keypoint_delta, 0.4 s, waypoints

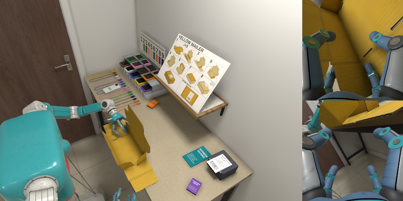R -145 1090 496, 3 -10 99, 38 92 8, 91, tips 0 -52 123, 52 0 123, 0 52 123, -52 0 123. L -175 1000 868, 57 46 -69, -82 33 -46, 76, tips 0 45 123, 45 0 123, 0 -45 123, -44 0 124. Base. Camera 1900, 0 65 76, 100 0 0

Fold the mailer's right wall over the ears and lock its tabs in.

R515500506501504501496496501t500500500i500500500m500500500r500500500 L503510499508491503486504489t500500500i500500500m500505500r482500498 B500500500
